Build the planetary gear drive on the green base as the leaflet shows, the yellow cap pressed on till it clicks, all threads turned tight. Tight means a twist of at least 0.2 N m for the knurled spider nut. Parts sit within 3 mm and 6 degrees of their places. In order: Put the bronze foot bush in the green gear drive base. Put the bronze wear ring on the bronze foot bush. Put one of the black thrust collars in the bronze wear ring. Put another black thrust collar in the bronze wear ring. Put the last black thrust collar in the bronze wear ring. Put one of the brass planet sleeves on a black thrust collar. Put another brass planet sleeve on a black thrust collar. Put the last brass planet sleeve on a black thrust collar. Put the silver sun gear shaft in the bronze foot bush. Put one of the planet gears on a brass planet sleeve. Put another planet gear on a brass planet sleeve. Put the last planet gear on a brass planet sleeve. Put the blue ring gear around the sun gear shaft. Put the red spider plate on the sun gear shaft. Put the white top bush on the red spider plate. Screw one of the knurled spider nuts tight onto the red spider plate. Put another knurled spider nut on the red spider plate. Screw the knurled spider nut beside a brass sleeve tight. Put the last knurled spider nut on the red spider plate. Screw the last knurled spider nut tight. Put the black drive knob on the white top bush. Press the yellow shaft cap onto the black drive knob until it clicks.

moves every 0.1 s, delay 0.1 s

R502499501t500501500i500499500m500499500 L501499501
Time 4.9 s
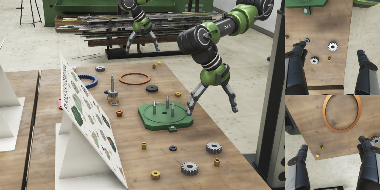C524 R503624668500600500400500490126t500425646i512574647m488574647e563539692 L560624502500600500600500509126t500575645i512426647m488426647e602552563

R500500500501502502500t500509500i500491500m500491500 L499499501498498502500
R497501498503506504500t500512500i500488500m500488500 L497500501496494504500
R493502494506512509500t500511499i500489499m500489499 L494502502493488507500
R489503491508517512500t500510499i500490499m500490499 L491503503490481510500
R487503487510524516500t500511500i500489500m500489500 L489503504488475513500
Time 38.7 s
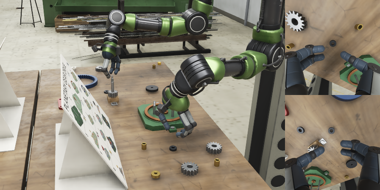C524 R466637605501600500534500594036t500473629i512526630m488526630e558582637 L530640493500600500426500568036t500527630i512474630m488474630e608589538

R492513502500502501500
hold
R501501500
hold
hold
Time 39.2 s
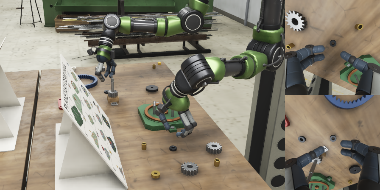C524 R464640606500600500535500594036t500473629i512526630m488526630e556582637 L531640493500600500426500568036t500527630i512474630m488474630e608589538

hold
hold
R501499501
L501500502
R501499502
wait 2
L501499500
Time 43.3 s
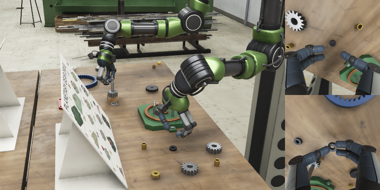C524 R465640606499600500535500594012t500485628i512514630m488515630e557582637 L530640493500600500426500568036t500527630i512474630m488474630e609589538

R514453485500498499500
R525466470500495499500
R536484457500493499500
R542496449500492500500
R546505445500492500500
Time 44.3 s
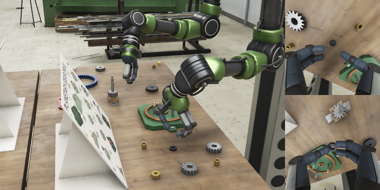C524 R496631570499600500517500599012t500485628i512514630m488515630e573586631 L530640493500600500426500568036t500527630i512474630m488474630e608589538

R546508445499492499500
R545508446499492500500t500506496i500496498
R539507454499493500500
R530505465499494500500
R519503479
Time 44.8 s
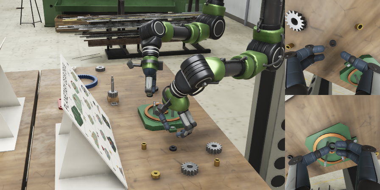C524 R514634549500600500506500600012t500486628i512514630m488515631e576586627 L531640493500600500426500568036t500527630i512474630m488474630e608589538

hold
hold
hold
hold
hold
R500501500 L501506501
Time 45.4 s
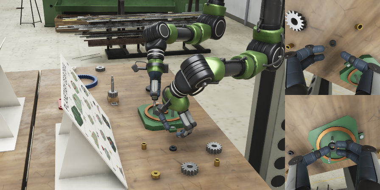C524 R516635546500600500505500600012t500486628i512514630m488515631e576586626 L530640493500600500426500568036t500527630i512474630m488474630e608589538

R499503500 L501514502
R499506500 L501522502
R500510501 L500527502
R501516501 L500526502
R501521501 L501523502
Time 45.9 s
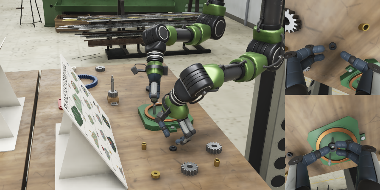C524 R516638546500600500505500600012t500486628i512514630m488515631e576586626 L530649493500600500426500568036t500527630i512474630m488474630e608589538

R501526501 L501517501499500500500
R501527501 L501513501
R501524501
R500517501 L501503501
R501510501
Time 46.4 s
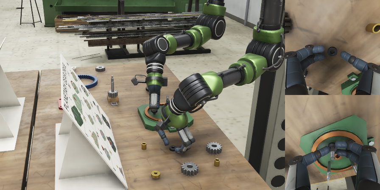C524 R516649546500600500505500600012t500486628i512515630m488515631e576586626 L530655493500600500426500568036t500527630i512474630m488474630e608589538

R501504501 L501500501
hold
hold
Rt500503499i500498499m500497499 Lt500494500i500504501m500504501
Rt500500501i500499500m500499500
Rt500498500i500502500m500502500 Lt500494499i500505500m500505500
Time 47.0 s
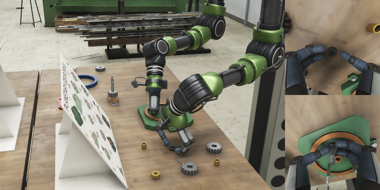C524 R516650546500600500505500600012t500486628i512515630m488515631e576586626 L530655493500600500426500568031t500524630i512476631m488476631e608589538

Rt500497500i500503500m500503500 Lt500494500i500505500m500505500
Rt500495500i500505500m500505500 Lt500495500i500505500m500505500
Rt500491501i500508500m500508500 Lt500495500i500505500m500505500
Rt500490501i500508500m500508500 Lt500495500i500505500m500505500
Ri500506500 Lt500495500i500505500m500505500
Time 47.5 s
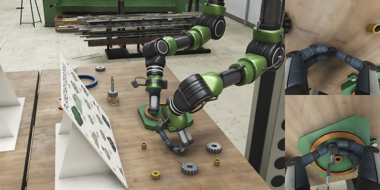C524 R516650546500600500505500600026t500479628i512521631m488522631e576586626 L530655493500600500426500568016t500516630i512483631m488483631e608589538

Rt500496501 Lt500499499i500501499m500501499
Lt500497497i500503498m500503498
Lt500494496i500505497m500505497
Lt500493496i500505497m500505497
R500494501 L501493502t500495498
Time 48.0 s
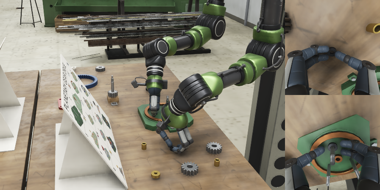C524 R516650546500600500505500600036t500473629i512526631m488526631e576586626 L530655493500600500426500568012t500513628i512484631m488484631e608589538

R498483501 L501483504
R486477502 L501472515t500494497i500505498m500505498
R467478503 L501467533
R448484505 L501467551
R437490506500501500500 L501471562
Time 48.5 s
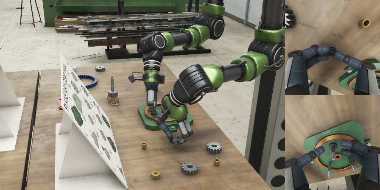C524 R509643546500600500505500600036t500473629i512526631m488526631e571584623 L530646500500600499426500568012t500513629i512484630m488484631e614588540

R433494510 L501474567
R433496515 L502475569
R436497523500501500500 L502477570
R440497531 L502480571
R445497541500501501500 L502486572
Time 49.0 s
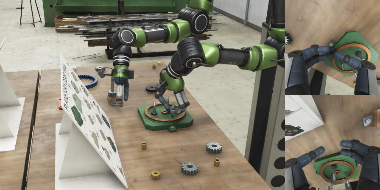C524 R480641551501600500506500600036t500473629i512526631m488526631e551576617 L529635529501600499426501568012t500513629i512484631m488484631e627586538

R451497548500501501500 L502494572
R456497554 L502501564
R461497555 L502506552
R467498551500501500500 L501506534
R475498541 L501504519
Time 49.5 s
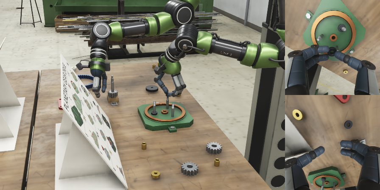C524 R459640571500600500507500600036t500473629i512526631m488526631e538570622 L529634555500600499427501568012t500513629i512484631m488484631e626586528

R484498527
R492499514
R497499505501500501500 L501500500501500500500
hold
hold
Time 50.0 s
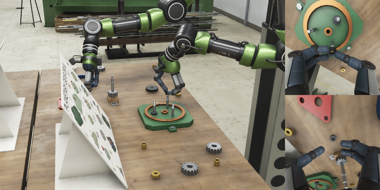C524 R453640580500600500508500600036t500473629i512526631m488526631e535568624 L529635558500600500426500568012t500513629i512484631m488484631e626586528

R502499500
hold
hold
R501506501500499500500 L500500500
R501513501500498500500 L499502501
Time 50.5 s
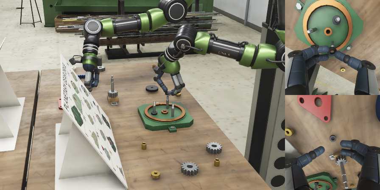C524 R453640580500600500508500600036t500473629i512526631m488526631e535568624 L529635558500600500426500568012t500513629i512484631m488484631e626586528

R502522501500496500500 L499506501500501500500
R502527502500495500500 L499510501
R502527502 L500516500
R502522501 L501521500
R502517500 L502526500
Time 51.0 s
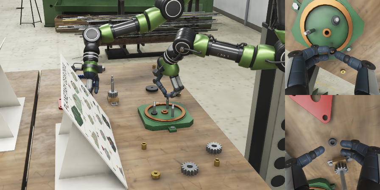C524 R453650581500600500502500600036t500473629i512526631m488526631e530563623 L528639558500600500427500568012t500513628i512484631m488484631e625586528

R502513500 L502527501
L501524501
L500518501
R501500501 L500510500
hold
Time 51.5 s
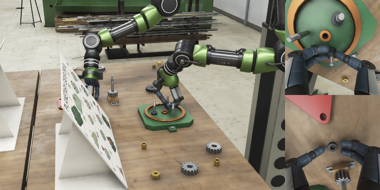C524 R453655581500600500502500600036t500473629i512526631m488526631e528561622 L528649558501600500427500568012t500513628i512484631m488484631e625586528

hold
hold
hold
Rt500505500i500495500m500494500 Lt500497498i500503499m500503499
Lt500501500i500501500m500501500
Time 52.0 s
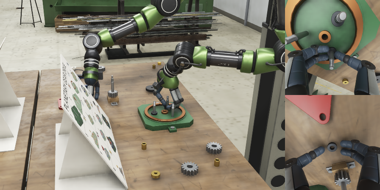C524 R453655581500600500502500600034t500474629i512525631m488525631e527560622 L528649558500600500427500568012t500513628i512484631m488484631e625586528

Rt500505500i500495500m500494500 L501500501t500502500i500498500m500498500
Rt500505500i500495500m500494499 Lt500503500i500497500m500497500
Rt500505500i500495500m500494500 Lt500504501i500495500m500495500
Rt500505500i500495500m500495500 Lt500505501i500497500m500497500
Rt500505500i500495500m500495500 Lt500505501
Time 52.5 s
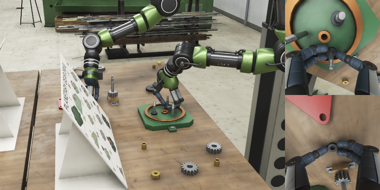C524 R453655581500600500502500600017t500482629i512517631m488516631e527560622 L528650558500600500427500568020t500517629i512480631m488480631e625586528

Rt500503500i500495500m500499500 Lm500500499
Rt500501499i500499499m500499499
Rt500503498i500498498m500497498
Rt500506496i500496497m500495497
Rt500505497
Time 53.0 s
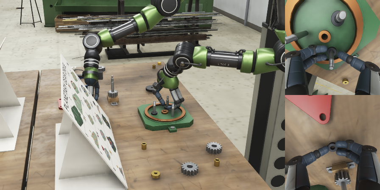C524 R453655581500600500502500600014t500484629i512515631m488515631e527560622 L528650558500600500427500568024t500521629i512480631m488480630e625586528

R502493499i500496498 L501494500
R503484499i500497498m500496498 L501484500
R508476490500501500500i500497499 L499471496
R518472478500503500500t500504498m500496498 L496461489500501500500
R529474463500505500500i500496499 L491463476500503500500
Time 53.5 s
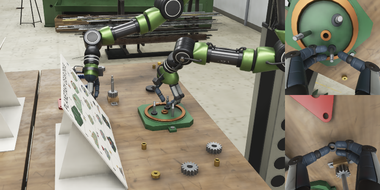C524 R455648578500600500504500600012t500485628i512515630m488514630e534567622 L528642557500600500427500569024t500521629i512480631m488480630e626586528

R536478455500506500500t500505498i500496498m500495498 L485476459500505500500
R540482450500507500500t500506497 L480490446499507500500
R543484451500507500500 L477500439499508500500
R546485455500507500500 L475504437499508500500
R551485461500507500500 L475505437500508500500
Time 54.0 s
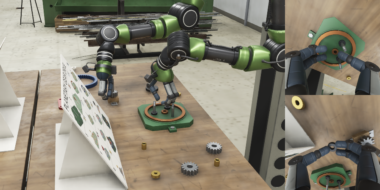C524 R473640558500600501513499599012t500485628i512515630m488514631e550576618 L520637535500600500434500575024t500521629i512480631m488480630e617588535

R556484468499507500500 L476505437500508500500
R560484476499506500500 L477505438499509500500
R563484484499505500500 L477505438499508500500
R565485490500505500500 L477504440499508500500
R566488493500505500500 L479503446499507500500
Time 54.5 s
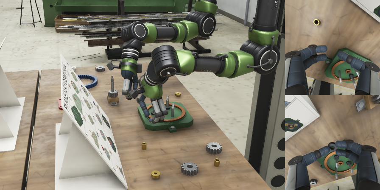C524 R498634548499600500522500597012t500485628i512515630m488514631e568584622 L510639507500600501444499583024t500521629i512480631m488480630e598589530

R566491493500505499500 L484502458499506500500
R565496490500505499500 L490501472
R563502485500506499500
R555506484500505500500
R542508485500504500500 L501500500
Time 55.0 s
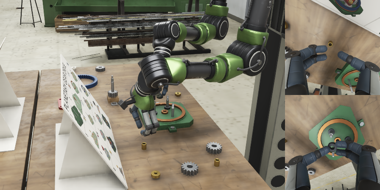C524 R526633544500600500530500595012t500485628i512515630m488514631e582588630 L506640495500600500448500586024t500521629i512480631m488480630e589588524

R527506490500503500500
L500500501
R505501498
hold
hold
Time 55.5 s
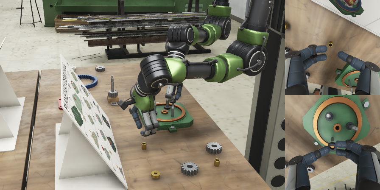C524 R532635541500600500533500594012t500485628i512515630m488514631e584588630 L506640495500600500448500586024t500521629i512480631m488480630e589588524

hold
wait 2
Lt500503503i500498502m500498503
Lt500514511i500487510m500487511
Lt500534517i500468516m500467517
Lt500545513i500459513m500459513
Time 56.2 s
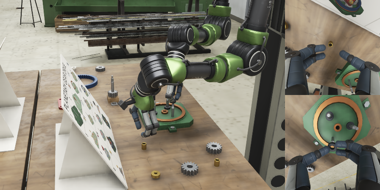C524 R532635541500600500533500594012t500485628i512515630m488514631e584588630 L506640495500600500448500586054t500536641i512465642m488465643e589588524

Lt500537505i500465506m500465505
Li500480500
Lt500509498i500488498m500488498
hold
hold
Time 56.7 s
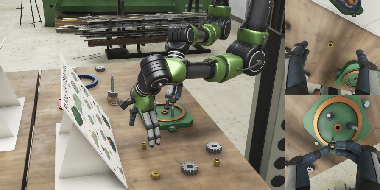C524 R532635541500600500533500594012t500485628i512515630m488514631e584588630 L506640495500600500448500586126t500574646i512427647m488428647e589588524

R501501502 Lt500492500i500508500m500508500
R502503502500499500500 L501500501t500488500i500512500m500512500
R502507502 L501501501t500489500i500511500m500511500
R502510501 Lt500490499i500510499m500510499
R501516501 L501501500t500489500i500511500m500510500
